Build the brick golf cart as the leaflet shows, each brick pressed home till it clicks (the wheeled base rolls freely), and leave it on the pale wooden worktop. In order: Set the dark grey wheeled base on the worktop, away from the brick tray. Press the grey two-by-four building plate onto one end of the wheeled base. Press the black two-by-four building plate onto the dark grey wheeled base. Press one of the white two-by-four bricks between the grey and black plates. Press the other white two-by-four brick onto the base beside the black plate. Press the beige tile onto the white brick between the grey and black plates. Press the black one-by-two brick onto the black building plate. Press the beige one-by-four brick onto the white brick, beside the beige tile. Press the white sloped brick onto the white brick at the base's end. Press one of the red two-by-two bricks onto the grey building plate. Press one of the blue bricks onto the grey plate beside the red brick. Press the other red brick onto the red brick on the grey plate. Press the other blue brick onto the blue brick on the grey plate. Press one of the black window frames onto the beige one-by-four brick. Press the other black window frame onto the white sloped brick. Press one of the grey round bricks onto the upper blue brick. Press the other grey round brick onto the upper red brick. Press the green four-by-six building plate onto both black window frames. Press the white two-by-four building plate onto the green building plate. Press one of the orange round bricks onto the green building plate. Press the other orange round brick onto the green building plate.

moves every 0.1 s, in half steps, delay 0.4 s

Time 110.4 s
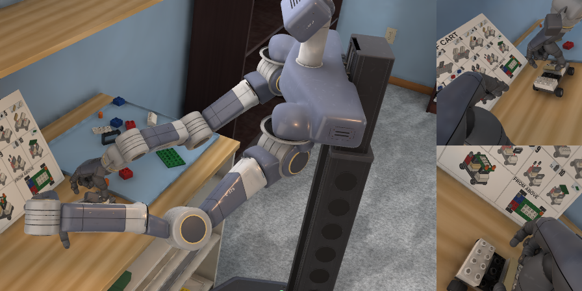C532 R440754575497600501408497540042t515509620i515588624m507543574r490540566l479539560e508726627 L433732517513594533545524414096t515512623i521394624m504394625r487393622l472396602e507708495

R509512594500476500500e545534569
R509514594500476500500
R509514594502476499500
R510512596502474499500
R509512597500474500500
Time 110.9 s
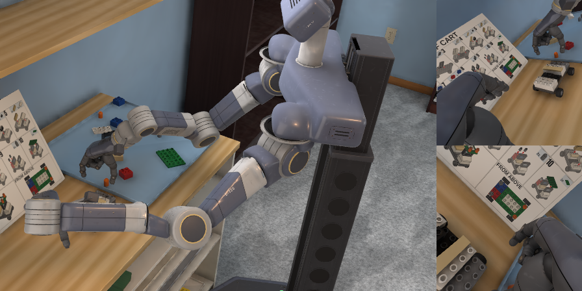C532 R442756600497600500402497519048t515504624i515590625m507543575r490540566l479539560e516739650 L433732517513594533545524414096t515512623i521394624m504394625r487393622l472396602e507708495

R508512595499476498500
R509512590500478500500
R509512580500480500500
R507508562500484500500
R506506542502488499500e506498520
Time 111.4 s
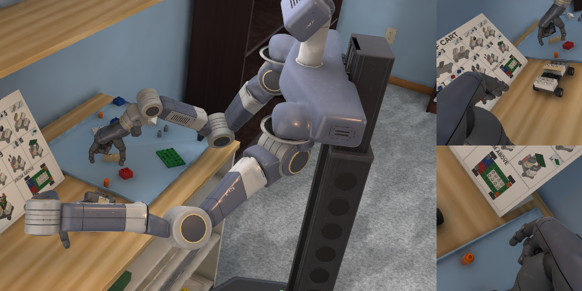C532 R444760627498600500400498494048t515504624i515590625m507543575r490540566l479539560e531746664 L433732517513594533545524414096t515512623i521394624m504394625r487393622l472396602e507708495

R501502521
hold
hold
hold
R503500501
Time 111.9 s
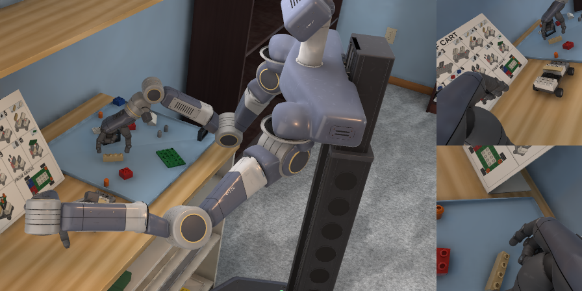C532 R446762646498600500403498477048t515504624i515590625m507543575r490540566l479539560e538748670 L433732517513594533545524414096t515512623i521394624m504394625r487393622l472396602e507708495

hold
R503506501
R503520501
R503530501
R501532502500498500500
R501524502
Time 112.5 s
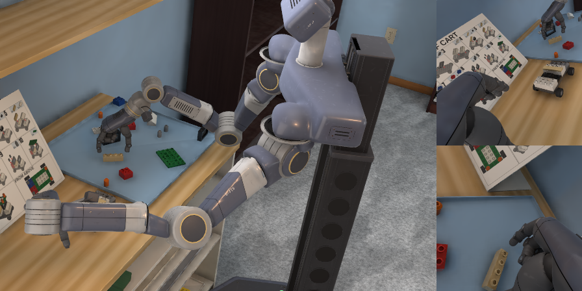C532 R446762646498600500403498477048t515504624i515590625m507543575r490540566l479539560e538748671 L433732517513594533545524414096t515512623i521394624m504394625r487393622l472396602e507708495

hold
hold
hold
Rt500503497i500495493
Rt500505493
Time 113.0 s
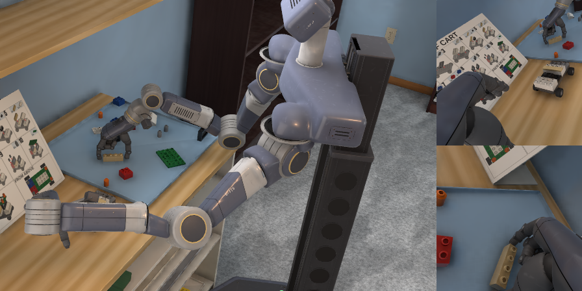C532 R446769646499600500403499476048t515504624i515590625m507543575r490540566l479539560e541750669 L433732517513594533545524414096t515512623i521394624m504394625r487393622l472396602e507708495

Rt500504493i500496492
Rt500503493i500497492
Rt500502500i501498501m500500499
Rt500506502i501495503m500500497r500501498l500500498
Rt500509502i501492503r500500497l501500497
Ri500491501m500500497
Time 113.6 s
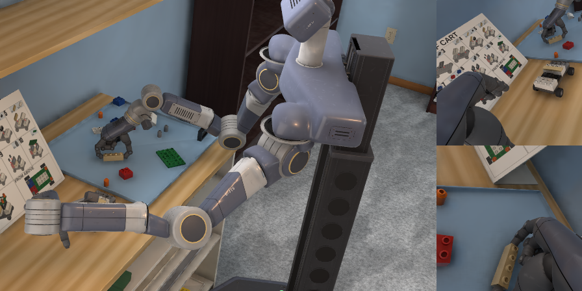C532 R446770646499600500403499476041t515508618i515585618m507543575r490540566l479539560e541750669 L433732517513594533545524414096t515512623i521394624m504394625r487393622l472396602e507708495

Rt500509498i500491498m500500497r500500497l501501497
Rt501509498m500500497r500500497
Ri501491498m500500497r500500497l500500498
Rm500500497r500500497l500500498
hold
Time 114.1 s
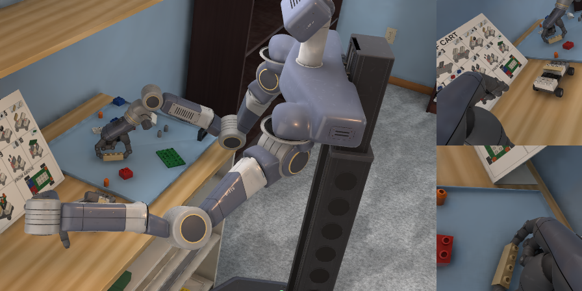C532 R446770646499600500403499476039t515509618i515584618m507544572r490540564l479539557e541750669 L433732517513594533545524414096t515512623i521394624m504394625r487393622l472396602e507708495

R503496501t500513499i501486498m500500497r500501498l500501498
R503490501t501517498i502483497m500500497r499501498l500501498
R502482499
R501472494500502500500t501517498m500501498r500501499l500501499
R502470475500508500500r500501499l500501499
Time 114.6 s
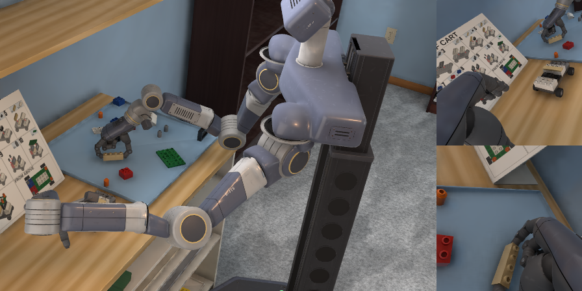C532 R446770646499600500403499476039t516510617i515584618m507544567r491540559l479540554e541750669 L433732517513594533545524414096t515512623i521394624m504394625r487393622l472396602e507708495

R502474444501516502500
R501478421504524502500
R500482409506528501500r500501499
R501484406504528502500
R501484406504530502500e445476464
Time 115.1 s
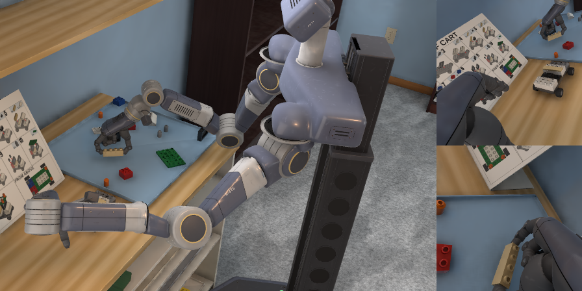C532 R446764644499600500402499479039t516510617i515583618m507545563r490542557l478541551e538749669 L433732517513594533545524414096t515512623i521394624m504394625r487393622l472396602e507708495

R501484406503530501500
R500484405503530501500
R500484405503528501500
R501482406503528501500
R500484409503528501500
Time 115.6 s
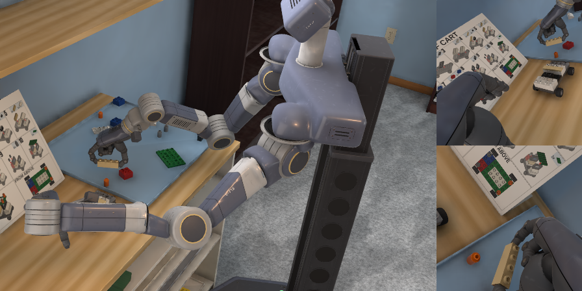C532 R446759619498600505400497505039t515510617i515583618m507545563r490543556l478542551e527745660 L433732517513594533545524414096t515512623i521394624m504394625r487393622l472396602e507708495

R501486413504526499500
R501494432503522501500
R503508460501514502500
R502514484500506500500
R501506497
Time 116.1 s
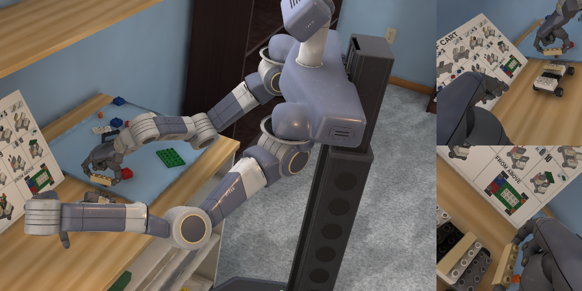C532 R445756595499600508404497529039t515510617i515583618m507545563r490543556l478542551e512735640 L433732517513594533545524414096t515512623i521394624m504394625r487393622l472396602e507708495

hold
R503498501
hold
hold
hold
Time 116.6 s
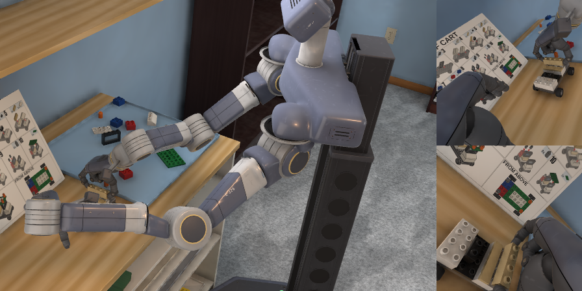C532 R445756582500599511410496543039t515510617i515583618m507545563r490543556l478542551e510729629 L433732517513594533545524414096t515512623i521394624m504394625r487393622l472396602e507708495

R502502503
R501506504
R501508504
R501508502
R503506501
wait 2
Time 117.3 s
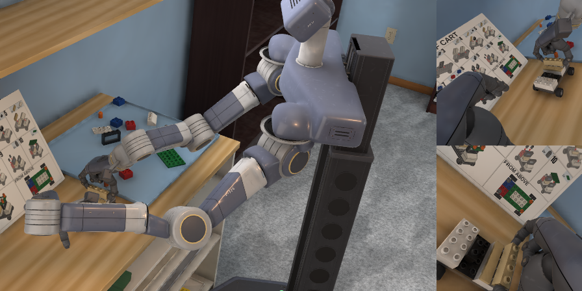C532 R445757582500599510410496542039t515510617i515583618m507545563r490543556l478542551e510730629 L433732517513594533545524414096t515512623i521394624m504394625r487393622l472396602e507708495

hold
hold
R501510502t502526495i503474492
R502522503t504535491i505466488
R502528503i505466488
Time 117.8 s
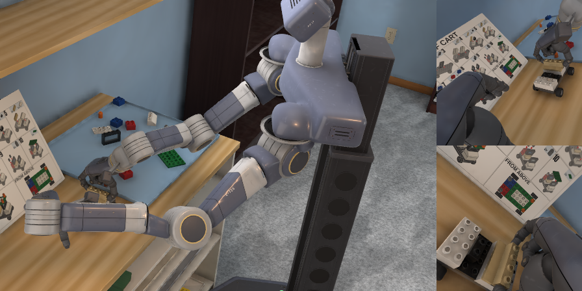C532 R445758582500599510410496543038t515511617i515583618m507545563r490543556l478542551e510730629 L433732517513594533545524414096t515512623i521394624m504394625r487393622l472396602e507708495

R502532503t504535490
R503532505501502497500t503535490
hold
hold
hold
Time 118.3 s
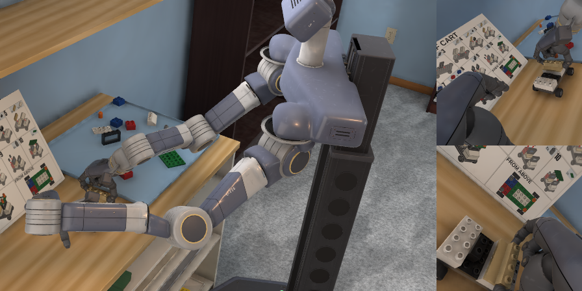C532 R445760582500599510410495542038t515511617i515583617m507545563r490543556l478542551e511731629 L433732517513594533545524414096t515512623i521394624m504394625r487393622l472396602e507708495

R503512505
R503502505e496496505
R504502502
R504502502
hold
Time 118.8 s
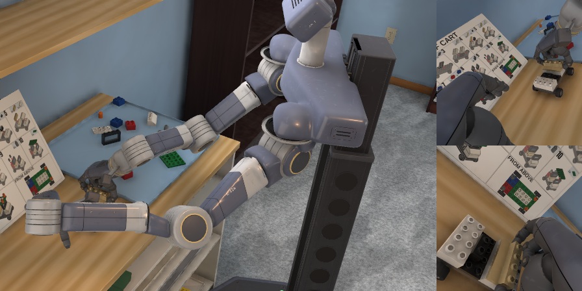C532 R445761582500600510410496543037t514511615i514583616m507545563r490543556l478542551e511731629 L433732517513594533545524414096t515512623i521394624m504394625r487393622l472396602e506708495

hold
hold
hold
Rt502518498i503482497
R504500502t500500499i500499500
